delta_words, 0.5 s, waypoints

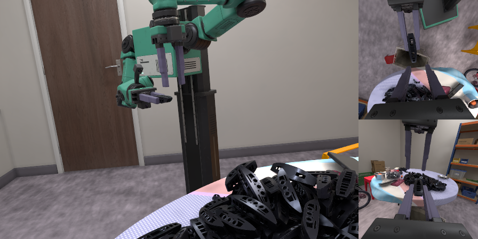R -62 107 784, 54 5 -84, -84 0 -54, 23. L -20 57 742, 1 100 0, 84 -1 54, 38. Camera 296, -2 21 98, 100 10 0

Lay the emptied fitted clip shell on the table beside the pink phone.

R down 1 ccw 1 close 23 L left 28 down 38 away 20 tipleft 1
